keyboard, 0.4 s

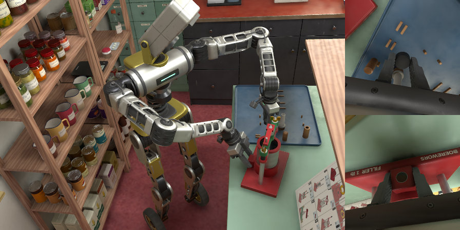R 210 1113 940, 52 82 -25, 44 0 90, 39. L 319 1067 1134, 0 100 0, -21 0 98, 28. Base. Camera 2031, -7 65 75, 99 11 0

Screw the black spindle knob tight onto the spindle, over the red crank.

R> x12 L> a20 r36 s23 q29 x9
